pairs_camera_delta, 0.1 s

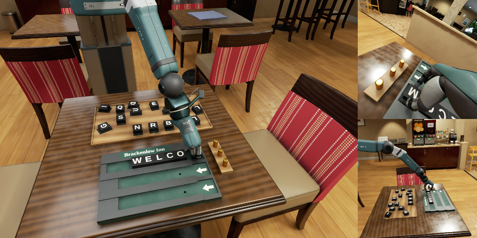R 57 108 722, 19 64 74, 23 70 -67, 21, tips 15 20 125, 15 69 126, 7 44 64. Camera 1328, 1 -78 -62

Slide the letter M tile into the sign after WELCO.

position x=+0 y=+1 z=+2 rotation rx=-3.3 ry=+1.8 rz=-1.9 grip=-15 thumb thumb_x=+0 thumb_y=+8 thumb_z=-1 index index_x=+1 index_y=-7 index_z=-1 middle middle_x=+0 middle_y=+0 middle_z=+0
